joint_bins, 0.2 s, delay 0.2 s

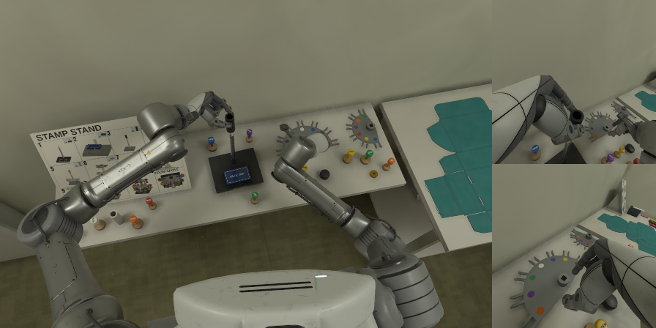R joints 16 25 -31 101 -12 -99 116, 611 -325 76, 33 7 -94, 19 -98 0, 26, tips 14 21 134, 16 80 135, 7 47 80, -11 44 71. L joints 54 38 -55 109 55 -45 71, 639 -63 301, -22 -67 -71, -94 34 -2, 11, tips 16 -32 134, 16 -69 135, 7 -48 67, -11 -47 60. Torso joints 813. Base. Camera 81 28 1144, 43 -11 -90, -25 -97 0

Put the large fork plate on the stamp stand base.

129 125 129 120 126 129 134 64 128 128 128 128 128 128 128 128 128 128 128 128 128 128 128 128 128 128 128 0 128 128 128 128 128 128 128 128 128 128 129 129 128 128 128 128
